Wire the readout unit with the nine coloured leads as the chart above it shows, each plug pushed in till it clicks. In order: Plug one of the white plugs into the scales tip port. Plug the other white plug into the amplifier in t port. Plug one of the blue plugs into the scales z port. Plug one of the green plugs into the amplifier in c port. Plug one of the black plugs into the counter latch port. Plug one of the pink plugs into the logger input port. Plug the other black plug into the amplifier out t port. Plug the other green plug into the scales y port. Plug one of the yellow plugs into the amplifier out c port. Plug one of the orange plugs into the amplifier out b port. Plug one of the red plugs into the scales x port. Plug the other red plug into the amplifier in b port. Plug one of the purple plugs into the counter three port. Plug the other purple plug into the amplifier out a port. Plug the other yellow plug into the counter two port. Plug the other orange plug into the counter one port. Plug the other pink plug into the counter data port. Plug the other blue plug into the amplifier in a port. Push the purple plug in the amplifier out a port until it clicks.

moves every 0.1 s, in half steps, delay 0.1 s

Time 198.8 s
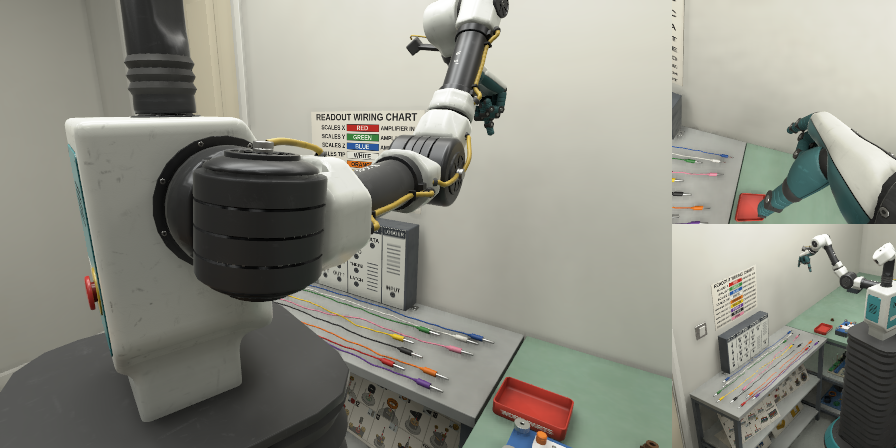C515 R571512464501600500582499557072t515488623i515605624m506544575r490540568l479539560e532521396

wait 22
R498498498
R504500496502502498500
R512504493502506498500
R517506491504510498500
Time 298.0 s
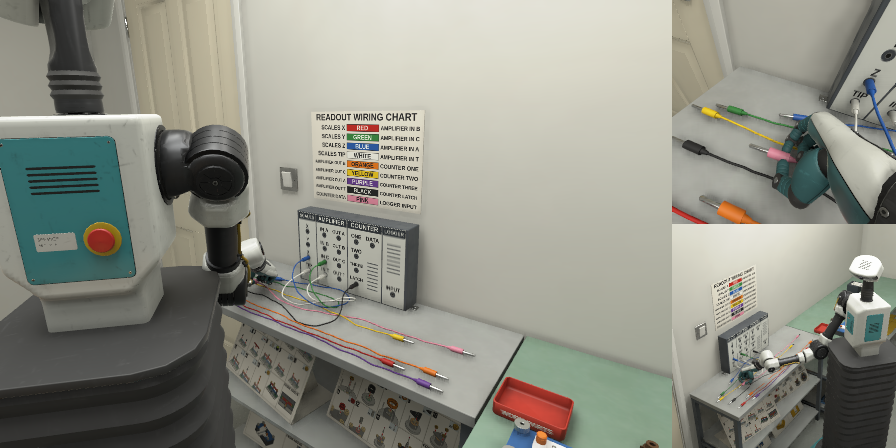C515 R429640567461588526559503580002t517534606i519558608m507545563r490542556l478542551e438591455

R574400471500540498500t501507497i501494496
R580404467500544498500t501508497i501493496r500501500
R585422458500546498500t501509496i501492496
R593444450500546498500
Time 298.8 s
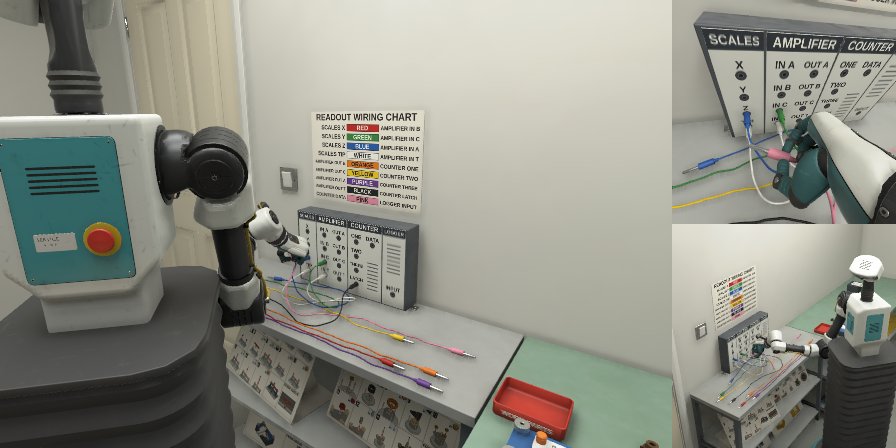C515 R466616550483588544595502533002t517535606i519558608m507545563r490543556l478542551e449597445

R612498431498546498500
R610506433498546498500
R608516435500546498500
R608526435500546498500t502508496i501492496
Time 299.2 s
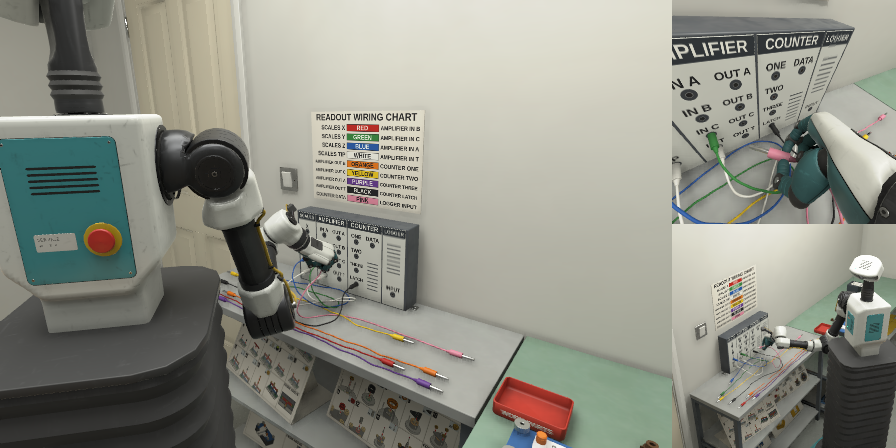C515 R490617537498588547600501502002t517535606i519558608m507545563r490543556l478542551e464598438

R608532435498546498500t502507497i501493497
R606536437498544498500t501506497i500494497
R602540441500544498500t501507497i501493497
R597544448500544498500t500506497i501494497
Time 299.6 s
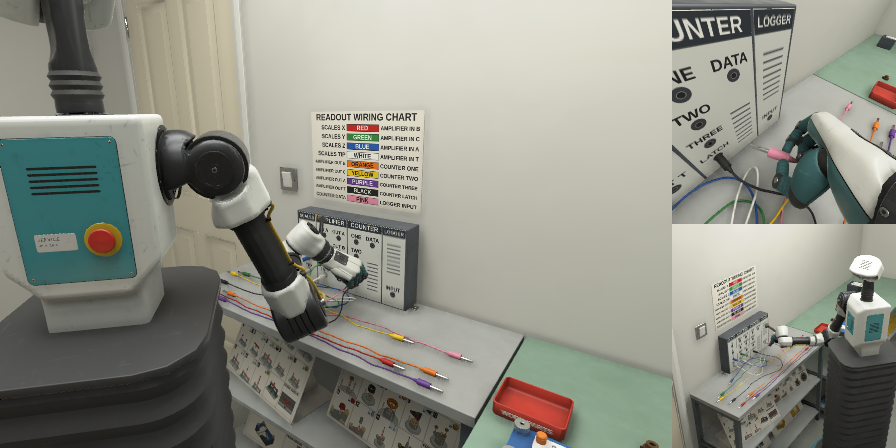C515 R512624524513588545596500471002t518535606i518558608m507545563r490543556l478542551e480596431

R582550467500542500500t501507497i502493497
R567554488500538500500t501506497i501494497
R545548509500528500500t501507497i501493497
R527538520498520498500t501508497i501492496
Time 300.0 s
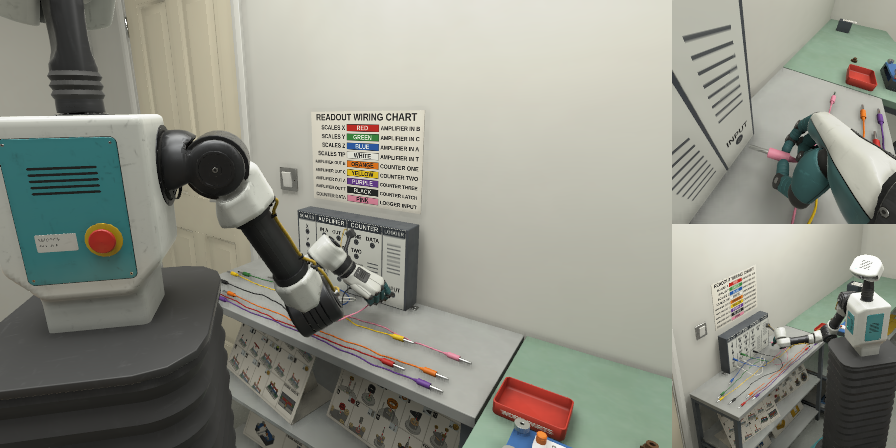C515 R529635518525588540584501445002t517535606i519558608m507545563r490543556l478542551e488593432

R511520517t501509496i502491495
R503506508500504500500
Rt501508496i501492496
Rt501505498i500495498
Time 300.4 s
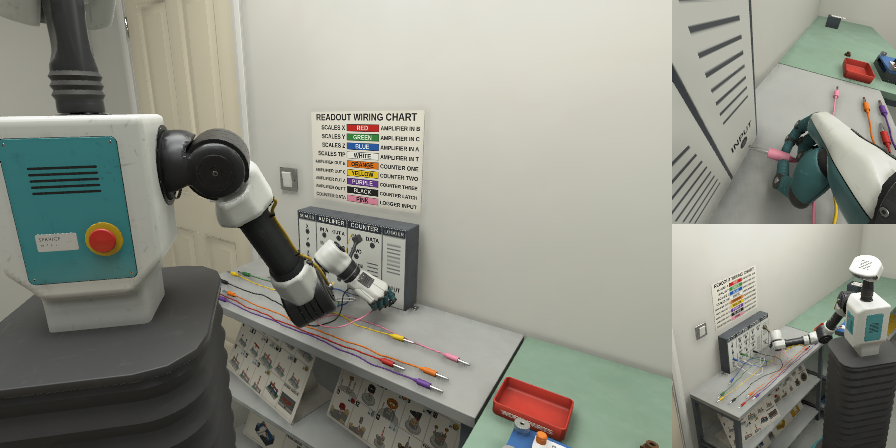C515 R532639521528588537580500440002t517535606i519558608m507545563r490543556l478542551e484592439

Rt501504498i500496498
R498496498
Rl500500501
hold
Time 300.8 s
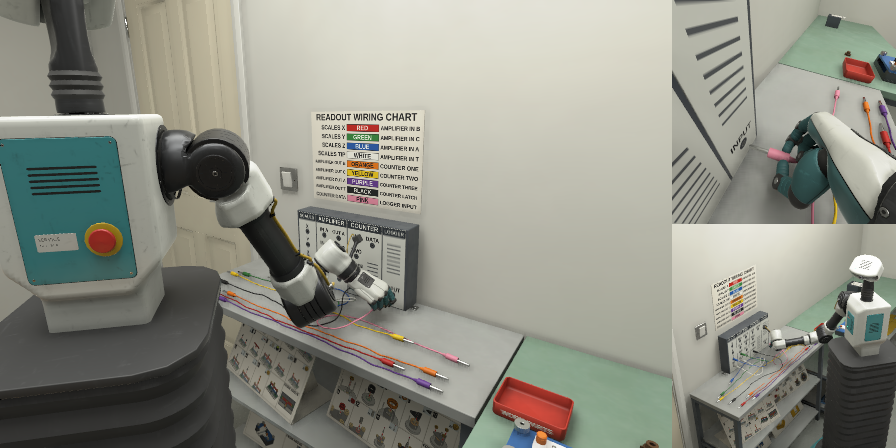C515 R532639521528588538580500440002t517534606i518558608m507545563r490543556l478542551e485592439

hold
hold
R502498504
R507500510502502498500
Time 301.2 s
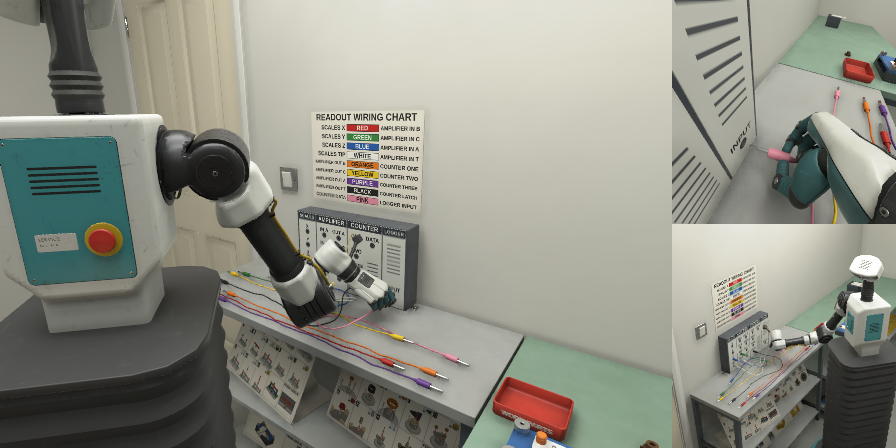C515 R532639521528588538580500440002t517534606i518558608m507545563r490543556l478542551e485592439

R509498513
R507498512
R507496512500502500500
R507496510
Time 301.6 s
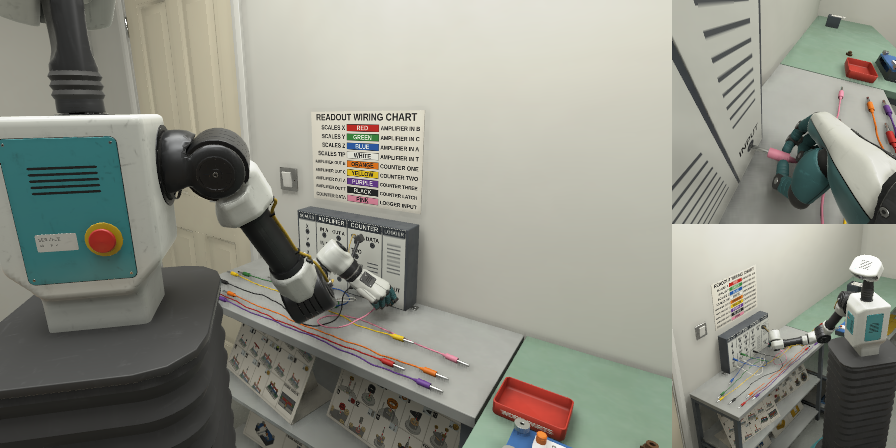C515 R534639524529588538579500439002t517534606i518558608m507545563r490543556l478542551e484591442

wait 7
R498496498
hold
hold
R500496500t501508497i501493497m500500501r500500501
